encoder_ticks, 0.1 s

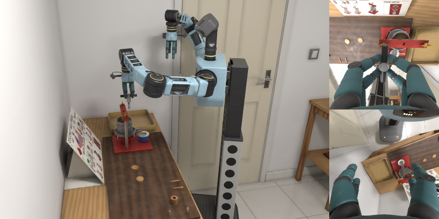R joints 152 43 -99 113 -35 103 163, 281 -131 526, 0 0 -100, 0 100 0, 112, tips 19 -66 131, 19 66 131, -19 66 131, -19 -66 131. L joints 99 39 -82 95 -81 104 -12, 480 156 359, -1 0 -100, 35 -94 -1, 8, tips 19 12 130, 19 -12 131, -19 -13 130, -19 11 130. Torso joints 775. Base. Camera 87 1698 967, 11 -91 -40, -99 -13 1
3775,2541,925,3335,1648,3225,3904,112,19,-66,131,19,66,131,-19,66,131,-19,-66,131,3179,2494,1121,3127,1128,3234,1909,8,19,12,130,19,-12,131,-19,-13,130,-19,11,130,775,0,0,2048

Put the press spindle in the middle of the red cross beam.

3774,2541,925,3336,1648,3224,3905,112,19,-66,131,19,66,131,-19,66,131,-19,-66,131,3167,2405,1091,3039,1100,3191,1901,0,19,-1,124,19,12,118,-19,8,120,-19,-12,119,776,0,0,2048
